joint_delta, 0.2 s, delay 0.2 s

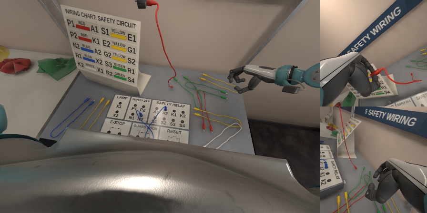R joints 67 79 -76 115 101 -36 0, 429 -258 1049, -7 36 -93, 85 51 13, 10, tips 18 29 106, 18 65 108, 7 43 75. L joints 117 29 -77 110 80 -106 87, 440 99 1293, 0 -1 -100, -99 -17 0, 1, tips 17 -35 106, 18 -57 108, 6 -45 63. Torso joints 389. Base. Camera 104 9 1425, 44 6 -90, 14 -99 0

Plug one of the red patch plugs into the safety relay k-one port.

R478500517494622495324501t500500500i500500500m500500500 L466505468568496600611499t501493497i501506497m500500500 B500500500
